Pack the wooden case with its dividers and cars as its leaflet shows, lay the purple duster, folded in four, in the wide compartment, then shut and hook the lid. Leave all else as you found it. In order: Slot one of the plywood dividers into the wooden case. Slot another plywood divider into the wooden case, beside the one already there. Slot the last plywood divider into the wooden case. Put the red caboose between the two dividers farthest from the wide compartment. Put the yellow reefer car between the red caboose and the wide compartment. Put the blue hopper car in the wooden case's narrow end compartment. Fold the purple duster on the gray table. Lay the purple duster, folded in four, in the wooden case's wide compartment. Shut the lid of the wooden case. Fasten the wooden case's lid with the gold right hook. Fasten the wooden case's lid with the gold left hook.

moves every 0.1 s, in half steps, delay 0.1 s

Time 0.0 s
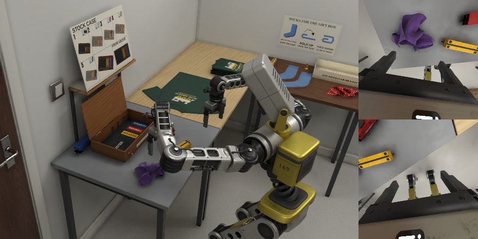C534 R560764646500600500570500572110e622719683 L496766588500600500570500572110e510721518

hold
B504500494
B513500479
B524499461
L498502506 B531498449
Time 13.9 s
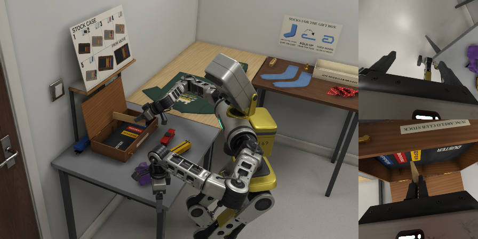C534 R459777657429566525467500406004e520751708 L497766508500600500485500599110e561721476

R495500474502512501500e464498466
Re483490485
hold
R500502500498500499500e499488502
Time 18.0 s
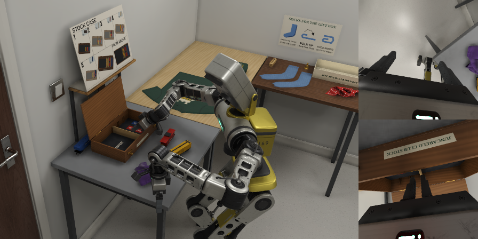C534 R460783658432570524467500406014e521749709 L497766508500600500485500599110e561721476

R521484578500458500500
R526486592500454500500
R530484597501450498500
R531484595501450498500
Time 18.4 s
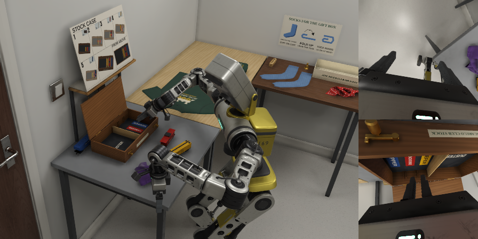C534 R466780678429571499502501400014e551735727 L497766508500600500485500599110e561721476

R524486581499458502500
R516490566499464502500
R513492559500466500500e557458496
R507494560500468500500e535464495
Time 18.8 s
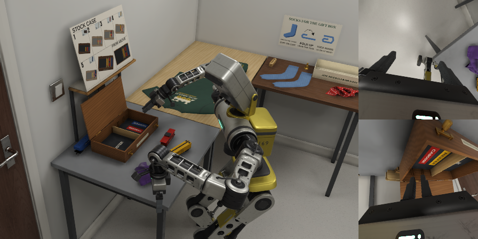C534 R469778691431570482526500404014e572724729 L497766508500600500485500599110e561721476

R497496559500470500500
R489500557500472500500
R482504561500468500500
R467508572500460500500
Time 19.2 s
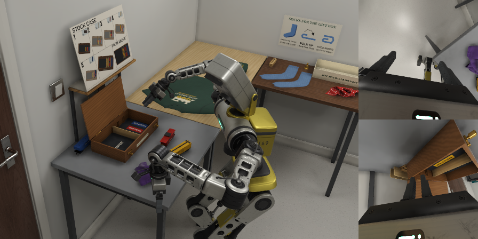C534 R467778705437570467547500412014e572724729 L497766508500600500485500599110e561721476

R451512570499458502500
R443516553499464502500
R440520530500474500500
R438520506502484501500
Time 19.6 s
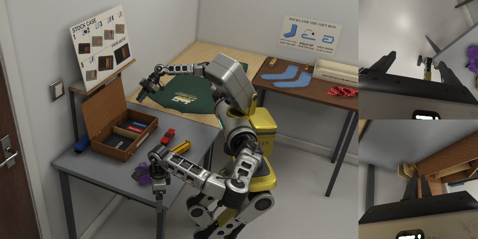C534 R455781716448570450569499427014e554734728 L497766508500600500485500599110e561721476

R437522494502492501500
R439520488502494501500
R448518486502494501500
R462514488
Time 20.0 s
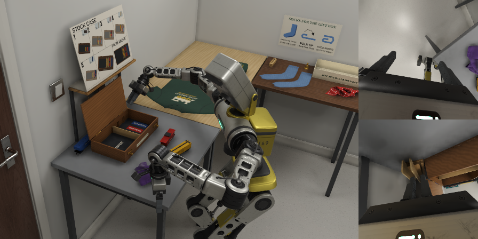C534 R443785714451570447573500432014e538740722 L497766508500600500485500599110e561721476

R477508494500498500500
hold
R498500499
R500500500
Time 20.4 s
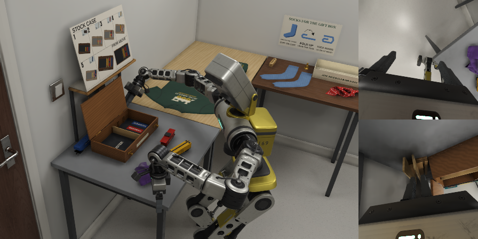C534 R439786713452570447574500433014e535742720 L497766508500600500485500599110e561721476

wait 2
R496508499500504500500
R493516496
R488522491500504500500
R485522488
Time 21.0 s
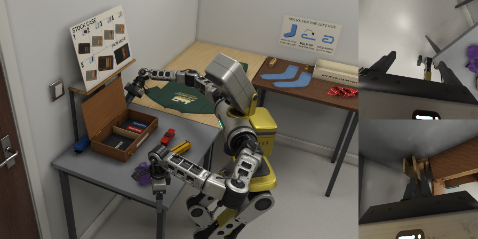C534 R438789712451570448573500431014e534743720 L497766508500600500485500599110e561721476

R485522486
R485520486
R487518486
R490514489
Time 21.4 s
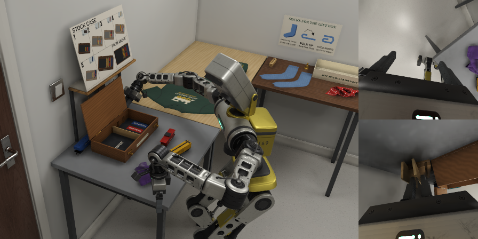C534 R435794709450570448572500431014e531745718 L497766508500600500485500599110e561721476

R495508497
hold
hold
R501500498500500500486
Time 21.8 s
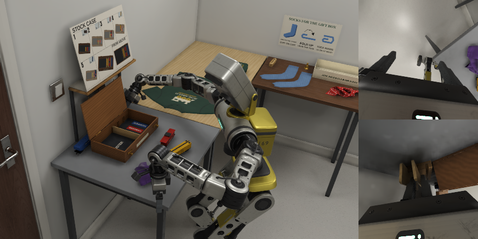C534 R434795708450570449572500431014e530745717 L497766508500600500485500599110e561721476

hold
R500500500
hold
R500498500
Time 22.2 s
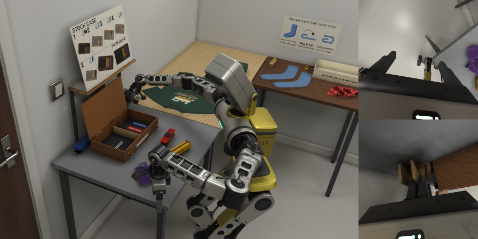C534 R434795708450570449572500431004e530745717 L497766508500600500485500599110e561721476

R503490503
R506482508
R514480516
R526486527
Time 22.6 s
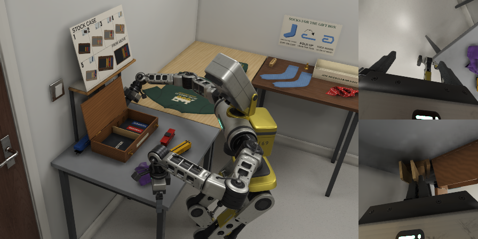C534 R436792710450570449572500431004e532744719 L497766508500600500485500599110e561721476

R541492542
R554496556
R558496561
R560498561
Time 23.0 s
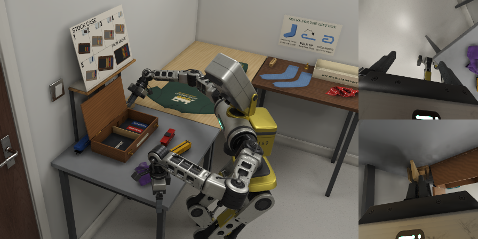C534 R446790721450570449572500431004e540741723 L497766508500600500485500599110e561721476

R563496560
R564492554
R567478530500504500500
R569466504500510500500
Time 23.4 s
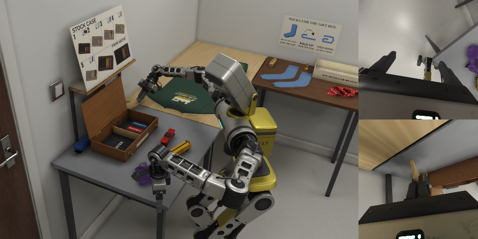C534 R461788732450570449571500430004e552736727 L497766508500600500485500599110e561721476

R571458483500512500500e597444515
R566458470498512499500e592450506
R555458457498516499500e588450496
R544462443500520500500e579450490
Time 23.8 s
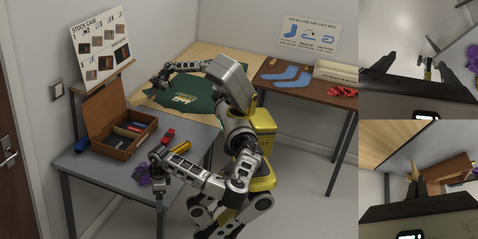C534 R475779726444570455563500422004e573724729 L497766508500600500485500599110e561721476

R518474424500528500500
R494488412498536499500
R484494413498534499500
R481496423500530500500
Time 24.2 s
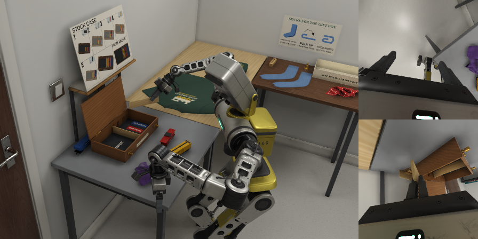C534 R476775708435570470542501409004e579712726 L497766508500600500485500599110e561721476

R484498444499526502500e462432478
R489500462498520501500e462434473
R493498480498518501500
R493500480499518502500
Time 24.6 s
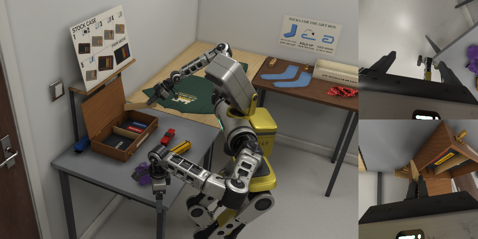C534 R473774699430569481526501404004e570695719 L497766508500600500485500599110e561721476

R493500473498516501500
R494504469498514499500
R491504471499516502500
R488502468499518502500e434462429
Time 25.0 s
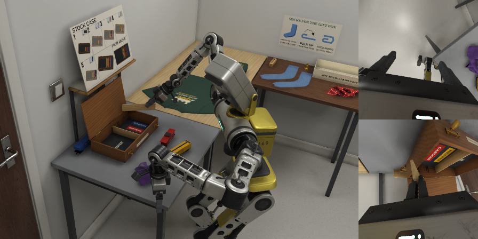C534 R471775692427568491513500401004e551677700 L497766508500600500485500599110e561721476

R488502466499520502500e464486464
R490502466499520502500e480500489
R490502466499520502500e482504497
R488502460499524502500e474508495
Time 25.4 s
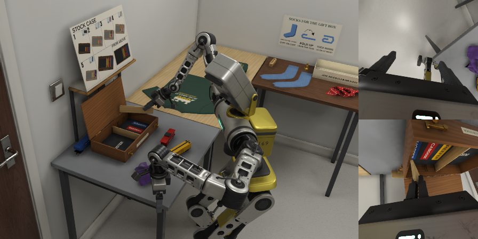C534 R468775685426567500500500400004e544676695 L497765508500600500485500599110e561721476

R486502453499528502500e463512490
R485504446500532500500e452516485
R485504440499536502500e439524482
R484504434499538502500e429536479
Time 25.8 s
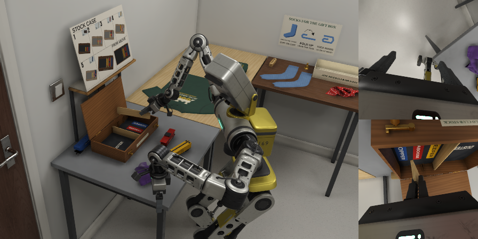C534 R465776671428566521472500404004e534679691 L497765508500600500485500599110e561721476

R488502445499532502500e438536484
R491502464499522502500e457530489
R496500482499510502500e479522501
R498500493e493516511
